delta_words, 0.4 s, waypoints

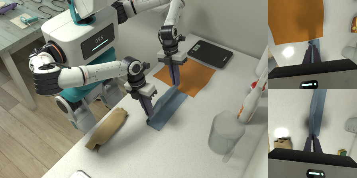R 46 858 646, 28 95 -13, 75 -30 -60, 8. L 182 857 823, 20 95 -24, 77 -30 -56, 8. Base. Camera 1837, -2 74 68, 100 3 0

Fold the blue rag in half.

R left 25 down 24 away 19 tipnear 1 tipright 2 close 2 L left 24 down 24 away 20 tipnear 2 tipright 2 close 2 B500500500
